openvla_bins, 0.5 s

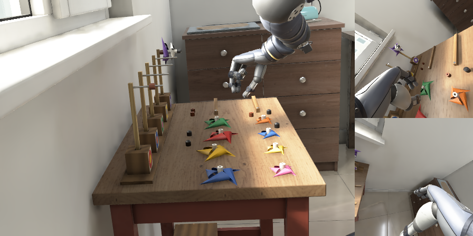R 374 -518 1525, 8 95 29, -76 -13 64, 96, tips 15 -12 123, 21 106 124, 4 106 125, -13 107 122, -28 104 102. L 178 -76 1212, -31 91 29, 61 42 -67, 21, tips 15 -29 124, 23 -65 125, 6 -64 125, -10 -40 66, -21 -39 60. Base. Camera 393, -8 -95 -29

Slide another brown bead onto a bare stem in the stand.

128 128 128 128 128 128 255 128 128 128 128 128 128 128 128 128 128 128 128 128 128 128 158 137 191 124 145 66 54 128 128 128 128 128 128 128 128 128 128 128 128 128 128 128 128 128 128
